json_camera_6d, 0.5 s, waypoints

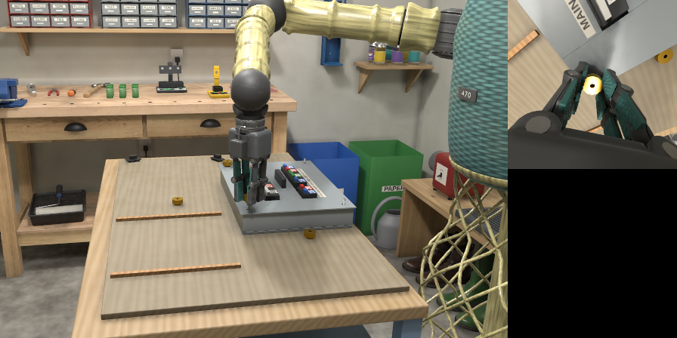R -10 54 1210, -1 95 30, 79 20 -58, 23. Base. Camera 528, 2 -95 -31
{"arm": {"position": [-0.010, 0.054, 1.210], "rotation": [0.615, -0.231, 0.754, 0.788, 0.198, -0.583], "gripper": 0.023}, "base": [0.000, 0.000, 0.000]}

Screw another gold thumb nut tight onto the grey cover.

{"arm": {"position": [-0.010, 0.069, 1.215], "rotation": [0.615, -0.230, 0.754, 0.788, 0.198, -0.583], "gripper": 0.014}, "base": [0.000, 0.000, 0.000]}
